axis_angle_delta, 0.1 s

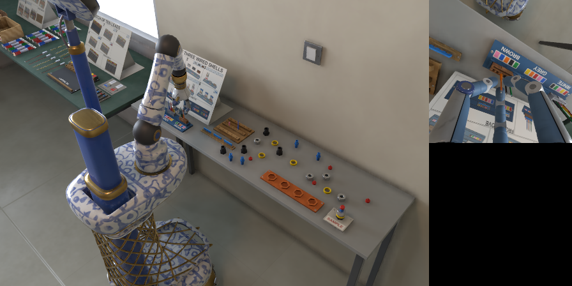R 429 219 861, 1 0 -100, 1 100 0, 12, tips 0 -14 146, 12 7 146, -12 7 146. Base. Camera -623 -1099 2099, 52 55 -66, 70 -72 -4

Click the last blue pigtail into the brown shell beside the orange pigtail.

position: 0.3 -0.7 3.5; rotation: 0.06 0.02 -1.00 0.2; gripper: 1.3; thumb: 0.0 0.0 0.0; index: 0.0 0.0 0.0; middle: 0.0 0.0 0.0
